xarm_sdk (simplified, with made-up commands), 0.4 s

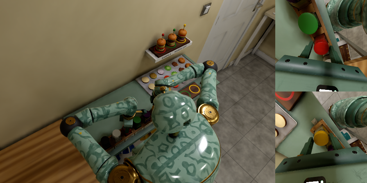R 339 -221 100, 0 -1 -100, -88 47 0, 54. L 340 -1 98, 0 1 -100, -79 62 0, 54. Base. Camera -86 384 1144, 44 -44 -78, -62 -78 9
right.set_servo_cartesian([339.3, -220.7, 100.0, 179.9, -0.4, -118.0])
right.set_gripper_position(416)
left.set_servo_cartesian([339.9, -0.7, 97.8, 179.7, 0.5, -128.2])
left.set_gripper_position(415)
base.move(0.0, 0.0, 0.0)

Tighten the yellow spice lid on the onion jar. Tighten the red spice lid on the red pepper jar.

right.set_servo_cartesian([339.4, -219.7, 99.3, 179.8, -0.1, -78.7])
right.set_gripper_position(292)
left.set_servo_cartesian([339.5, -1.1, 97.8, 180.0, 0.3, -81.4])
left.set_gripper_position(411)
base.move(0.1, 0.1, 0.0)
